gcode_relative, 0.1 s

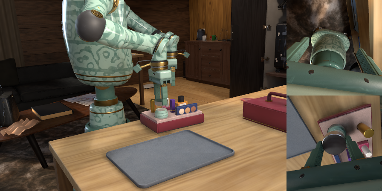R 260 -357 116, 1 -1 -100, -35 94 -1, 50. L 347 23 113, 0 0 -100, 0 -100 0, 110. Base. Camera 185 -1395 394, 1 97 -24, 100 -2 -5

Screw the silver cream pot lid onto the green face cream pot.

T1 G91 G1 X-0.5 Y0.2 Z-5.1 A0.0 B0.0 C0.0 S40.3
